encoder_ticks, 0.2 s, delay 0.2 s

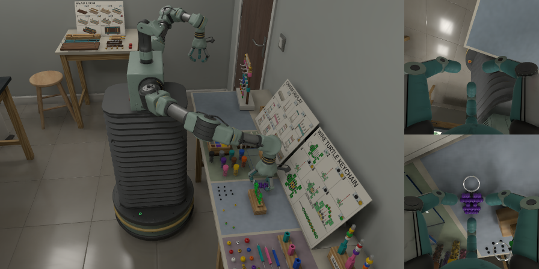R joints 100 57 -121 60 -98 86 -67, 532 -542 811, 0 0 -100, -75 -66 0, 51, tips 0 -34 135, 29 17 135, -29 17 135. L joints 148 64 -125 128 157 -112 -127, 328 317 1036, 0 0 -100, 76 -65 0, 40, tips 0 28 133, 24 -14 132, -24 -14 132. Torso joints 278. Base. Camera 103 -1515 1867, 11 79 -61, 99 -12 3
3180,2694,668,2729,929,3031,1281,51,0,-34,135,29,17,135,-29,17,135,3737,2777,630,3500,3831,769,605,40,0,28,133,24,-14,132,-24,-14,132,278,0,0,2048

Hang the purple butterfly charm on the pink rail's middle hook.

3156,2690,675,2718,937,3011,1283,51,0,-34,135,28,17,135,-29,17,135,3736,2776,630,3499,3831,769,604,40,0,28,133,25,-14,133,-24,-15,132,278,0,0,2048
